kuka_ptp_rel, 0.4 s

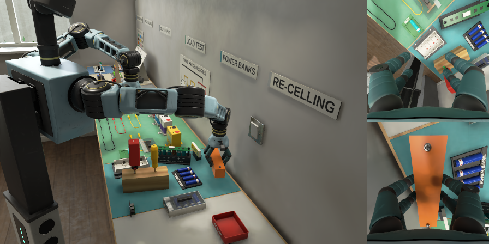R joints 96 56 -125 76 -79 62 62, 516 -403 95, 0 -1 -100, -71 71 0, 36, tips 19 -26 131, 19 27 131, -19 27 131, -19 -26 131. L joints 116 8 -103 103 -66 77 15, 353 -49 286, -1 2 -100, 28 -96 -2, 62, tips 19 39 131, 19 -39 131, -19 -39 131, -19 39 131. Torso joints 818. Base. Camera -382 -948 762, 70 58 -42, 65 -76 3

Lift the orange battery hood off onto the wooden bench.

R: PTP_REL {A1 -6.72, A2 -3.40, A3 0.66, A4 -5.57, A5 1.62, A6 -4.82, A7 -2.08}
R: GRIP(21.9)
L: PTP_REL {A1 -0.03, A2 -0.03, A3 -0.02, A4 -0.09, A5 0.00, A6 0.01, A7 -0.07}
L: GRIP(62.3)
